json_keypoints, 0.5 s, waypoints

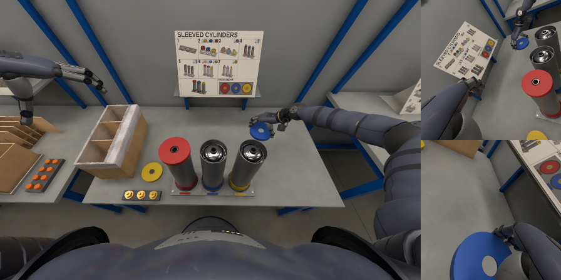R 608 -275 903, 1 0 -100, 63 78 1, 96, tips 15 -22 117, 22 107 124, 4 106 125, -13 102 122, -28 99 105. L 380 331 1278, 0 0 -100, -71 71 0, 96, tips 15 32 111, 21 -124 111, 4 -125 113, -13 -126 109, -30 -121 88. Base. Head 0 55. Camera 122 0 1506, 57 0 -82, 0 -100 0
{"right": {"points": [606.8, -274.5, 1023.2, 571.6, -319.8, 902.9, 644.6, -229.6, 903.5], "thumb": [14.9, -22.0, 117.4], "index": [21.8, 107.2, 123.5], "middle": [3.9, 106.2, 124.9], "ring": [-12.6, 102.0, 121.8], "little": [-27.8, 98.9, 105.2]}, "left": {"points": [379.6, 330.7, 1397.6, 338.7, 371.7, 1277.6, 420.5, 289.5, 1277.6], "thumb": [15.1, 31.8, 111.0], "index": [21.5, -124.3, 111.3], "middle": [4.2, -125.1, 112.8], "ring": [-12.8, -125.9, 109.0], "little": [-29.6, -121.3, 88.0]}, "base": [0.0, 0.0, 0.000], "head": [-0.001, 0.960]}

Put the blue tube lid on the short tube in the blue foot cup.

{"right": {"points": [592.2, -252.9, 1135.7, 572.5, -306.8, 1015.4, 612.8, -198.1, 1016.0], "thumb": [11.9, -18.0, 118.4], "index": [21.3, 96.0, 126.7], "middle": [3.7, 98.4, 126.1], "ring": [-12.4, 98.7, 122.5], "little": [-28.0, 99.9, 105.1]}, "left": {"points": [379.5, 331.0, 1397.4, 338.6, 372.0, 1277.4, 420.4, 289.8, 1277.5], "thumb": [14.7, 32.0, 110.7], "index": [21.4, -123.7, 111.4], "middle": [4.3, -124.7, 112.7], "little": [-29.7, -121.0, 88.4]}}
